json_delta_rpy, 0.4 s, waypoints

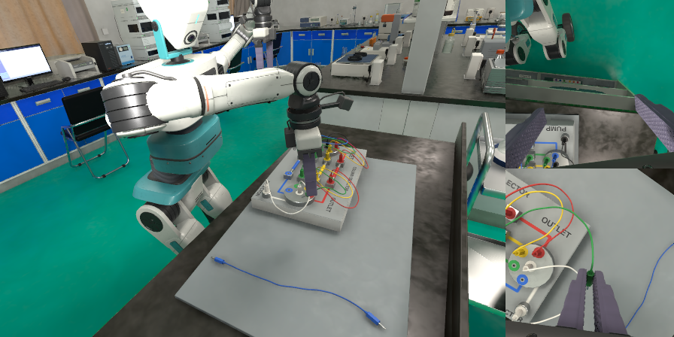R 522 -244 167, 10 2 -99, 25 -97 1, 11. L 260 320 306, 0 0 -100, 0 100 0, 128. Base. Camera 583 -778 558, -31 79 -52, 95 31 -8

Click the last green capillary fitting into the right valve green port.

{"right": {"position": {"x": -20.0, "y": 38.5, "z": 19.3}, "rotation": {"roll": 4.0, "pitch": -14.0, "yaw": -33.0}, "grip": 0.00}, "left": {"position": {"x": 0.0, "y": 0.3, "z": -0.2}}}
